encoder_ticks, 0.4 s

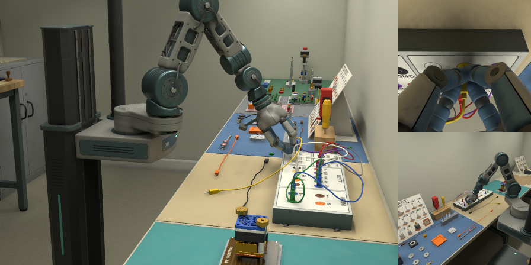R joints 37 -77 18 133 20 3 -11, 564 62 74, 53 0 -85, 59 71 37, 2, tips 0 -5 158, 11 0 160, 0 16 157, -18 0 157. Torso joints 556. Base. Camera 617 -1551 525, -21 95 -24, 98 22 1
2468,1172,2251,3564,2276,2082,1921,2,0,-5,158,11,0,160,0,16,157,-18,0,157,556,0,0,2048

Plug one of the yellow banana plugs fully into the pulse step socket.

2466,1189,2247,3548,2256,2115,1904,0,0,17,144,-24,0,135,0,-11,140,8,0,140,556,0,0,2048
